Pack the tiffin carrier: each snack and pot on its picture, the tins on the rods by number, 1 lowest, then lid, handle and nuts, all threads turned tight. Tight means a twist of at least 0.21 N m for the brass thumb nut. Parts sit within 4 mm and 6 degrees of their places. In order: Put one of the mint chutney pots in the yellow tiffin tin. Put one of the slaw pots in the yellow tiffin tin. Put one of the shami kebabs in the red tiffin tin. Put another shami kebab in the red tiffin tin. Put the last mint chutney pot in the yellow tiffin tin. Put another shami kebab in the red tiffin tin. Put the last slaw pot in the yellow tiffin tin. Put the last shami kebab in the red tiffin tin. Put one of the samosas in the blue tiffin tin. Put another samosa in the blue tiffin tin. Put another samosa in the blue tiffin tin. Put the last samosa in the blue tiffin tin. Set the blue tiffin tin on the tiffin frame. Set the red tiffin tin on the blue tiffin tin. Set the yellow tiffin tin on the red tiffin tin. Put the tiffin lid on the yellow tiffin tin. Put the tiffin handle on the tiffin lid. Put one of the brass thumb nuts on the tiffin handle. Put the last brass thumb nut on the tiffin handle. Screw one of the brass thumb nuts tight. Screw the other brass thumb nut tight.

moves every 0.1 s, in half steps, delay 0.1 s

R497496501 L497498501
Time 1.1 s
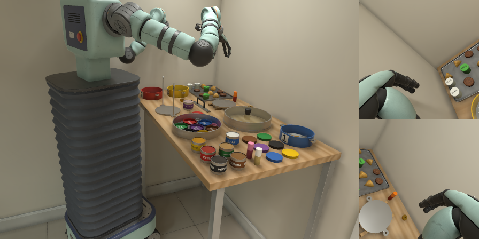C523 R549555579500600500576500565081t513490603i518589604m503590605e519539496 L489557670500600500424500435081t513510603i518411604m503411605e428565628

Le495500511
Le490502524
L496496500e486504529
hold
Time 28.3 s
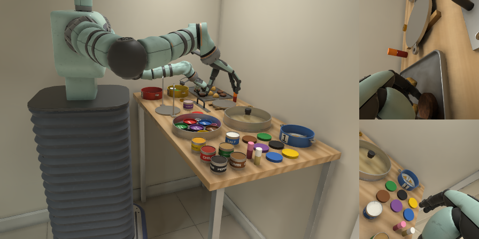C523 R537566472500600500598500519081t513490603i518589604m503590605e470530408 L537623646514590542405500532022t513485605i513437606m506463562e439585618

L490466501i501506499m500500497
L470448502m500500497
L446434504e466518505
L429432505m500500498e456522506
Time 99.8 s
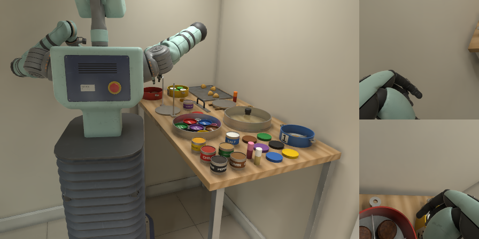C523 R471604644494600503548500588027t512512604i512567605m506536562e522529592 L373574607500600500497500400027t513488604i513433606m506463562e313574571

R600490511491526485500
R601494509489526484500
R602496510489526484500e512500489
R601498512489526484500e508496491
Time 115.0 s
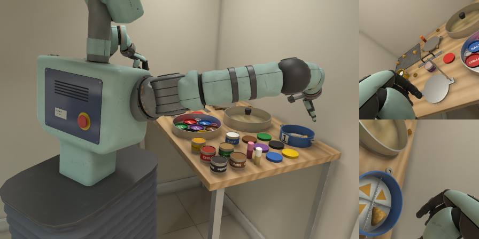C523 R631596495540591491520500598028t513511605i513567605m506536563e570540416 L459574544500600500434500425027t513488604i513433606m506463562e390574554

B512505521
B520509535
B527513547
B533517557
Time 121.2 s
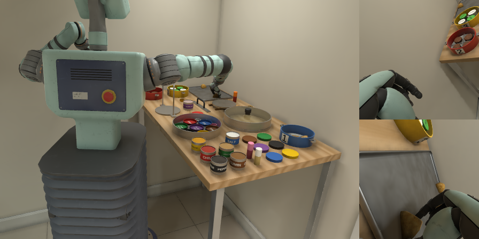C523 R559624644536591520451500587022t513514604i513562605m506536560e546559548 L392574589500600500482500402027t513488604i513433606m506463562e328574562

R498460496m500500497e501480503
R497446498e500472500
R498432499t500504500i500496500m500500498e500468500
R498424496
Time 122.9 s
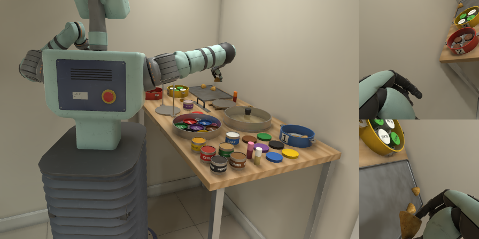C523 R559599644536591520451500587022t513515605i513562606m506536556e548546544 L392574589500600500482500402027t513488604i513433606m506463562e328574562

R496498491500514500500
R497494486500522500500
R497494482500532500500
R497494479500536500500
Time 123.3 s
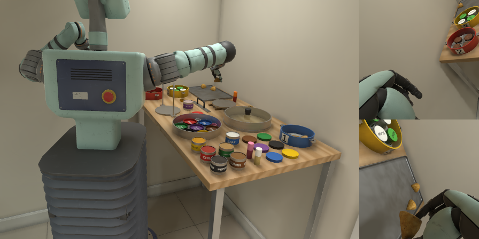C523 R559599643537591516460500592022t513515605i513562606m506536556e549544543 L392574589500600500482500402027t513488604i513433606m506463562e328574562

R497496479500538500500
R497496479500538500500e493482503
R498496480500538500500e490484505
R499496478500538500500e489488510
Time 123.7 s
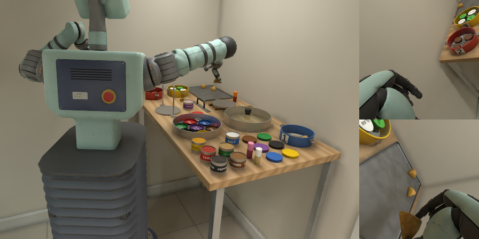C523 R559599638541591505487500599022t513515605i513562606m506536556e549539542 L392574589500600500482500402027t513488604i513433606m506463562e328574561

R498498477500538500500
R497496479500538500500
R498496480500540500500
R499496478500538500500
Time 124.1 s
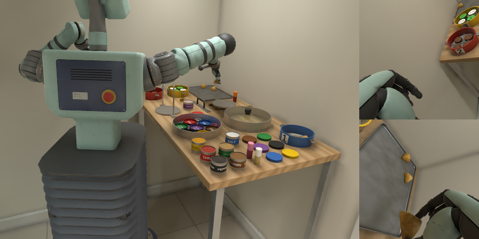C523 R559599633540591493516500599022t513515605i513562606m506536556e547536542 L392574589500600500482500402027t513488604i513433606m506463562e328573562

R499496478500538500500
R499496478500538500500
R498496480500538500500
R498496480500538500500
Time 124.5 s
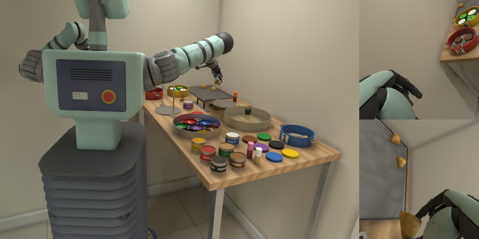C523 R559599629537591482544500590022t513515605i513562606m506536556e545535545 L392574589500600500482500402027t513488604i513433606m506463562e327573562

R499496478500538500500
R499496478500538500500e480496521
R500496477500538500500e478494524
R499496478498538499500
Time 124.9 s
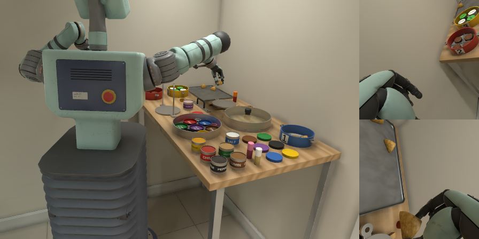C523 R559599624530592473568500573022t513515605i513562606m506536556e542534548 L392574589500600500482500402027t513488604i513433606m506463562e328573562

R501496479498538499500
R501496479500536500500
R499496478500536500500
R500496477500536500500
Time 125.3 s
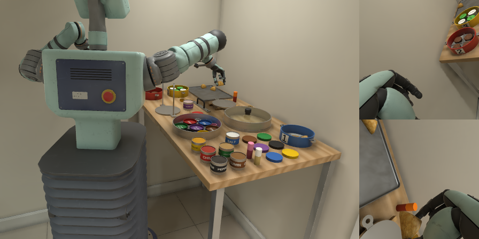C523 R559599620520591465586500550022t513515605i513562606m506536556e539534552 L392574589500600500482500402027t513488604i513433606m506463562e328574561

R501494479500534500500
R500494486500524500500
R499496490500516500500
hold
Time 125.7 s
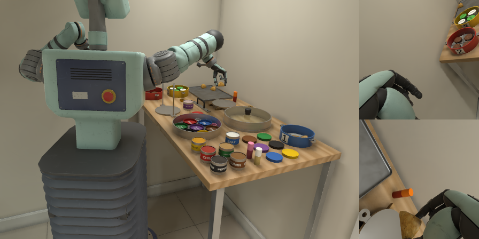C523 R559599616511592461596500528022t513515605i513562606m506536556e537534554 L392574589500600500482500402027t513488604i513433606m506463562e328574561

hold
hold
B499499497
B497498488
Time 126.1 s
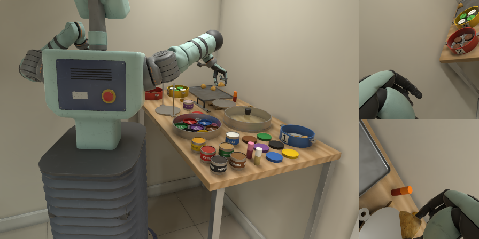C523 R560599616510592461597500525022t513515605i513562606m506536556e536534555 L392574589500600500482500402027t513488604i513433606m506463562e328574561

B494496474
B490493461
B487491450
B485489440
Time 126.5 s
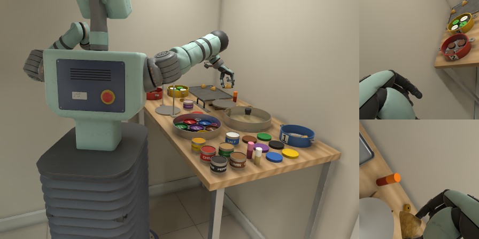C523 R570599603507591460598500518022t513515605i513562606m506536556e543534544 L401574589501600500475500403027t513488604i513433606m506463562e335573566

B483488433
B481488429
B481487428
B482487428
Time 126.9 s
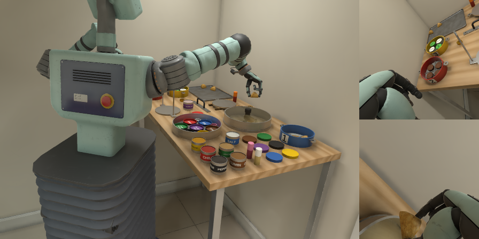C523 R598599564499591460600500498022t513515605i513562606m506536556e558534512 L429574584500600500456500410027t513488604i513433606m506463562e359573575

R497496498 B482488432
B484489438
B486491446
B489493456
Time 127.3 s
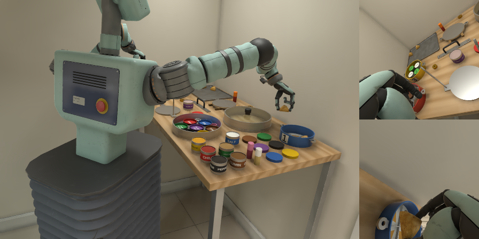C523 R616599519490592461597500477022t513515605i513562606m506536556e567534476 L456574573500600500438500422027t513488604i513433606m506463562e386574579

B492494468
R496494502498500499500 B496496482
Rt501504499i500496499m500500501
hold
